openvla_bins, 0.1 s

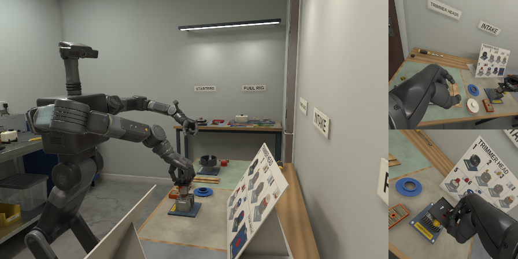R -44 212 1046, 2 98 21, 100 -1 -5, 2, tips 18 34 107, 18 57 108, 6 44 66, -10 42 59, -21 41 54. L -21 27 1453, -5 73 -68, -100 1 8, 19, tips 15 -23 125, 15 -70 125, 7 -43 74, -9 -40 66, -21 -39 59. Base. Camera 1420, -3 -98 -20

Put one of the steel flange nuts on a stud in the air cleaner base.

128 128 128 128 142 131 0 128 128 128 128 128 128 128 128 128 128 128 128 128 128 128 128 128 128 128 128 128 50 128 128 128 128 128 128 128 128 128 128 128 128 128 128 128 128 128 128
